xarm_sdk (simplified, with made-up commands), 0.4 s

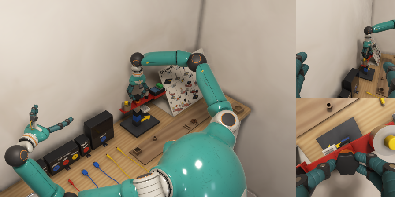R 553 -195 226, -1 0 -100, 44 90 -1, 30, tips 0 -23 145, 12 23 146, -12 24 146. L 467 343 469, 50 -87 -7, -87 -49 -11, 126, tips 0 75 145, 12 -74 147, -12 -74 147. Base. Camera -445 738 1297, 55 -56 -62, -70 -71 2
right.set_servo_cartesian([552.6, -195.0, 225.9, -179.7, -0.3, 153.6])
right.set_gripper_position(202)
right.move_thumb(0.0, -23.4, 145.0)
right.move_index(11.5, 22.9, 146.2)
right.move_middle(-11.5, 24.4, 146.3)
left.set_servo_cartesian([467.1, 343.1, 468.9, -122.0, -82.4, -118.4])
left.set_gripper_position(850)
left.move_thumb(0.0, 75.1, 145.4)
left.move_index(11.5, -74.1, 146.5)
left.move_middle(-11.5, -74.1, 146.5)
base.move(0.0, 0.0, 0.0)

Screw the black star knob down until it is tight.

right.set_servo_cartesian([552.0, -195.5, 226.4, -179.8, -0.2, 152.2])
right.set_gripper_position(274)
right.move_thumb(0.0, -30.1, 145.0)
right.move_index(11.5, 29.5, 146.5)
right.move_middle(-11.5, 30.7, 146.6)
left.set_servo_cartesian([467.1, 343.1, 468.6, -122.2, -82.4, -118.2])
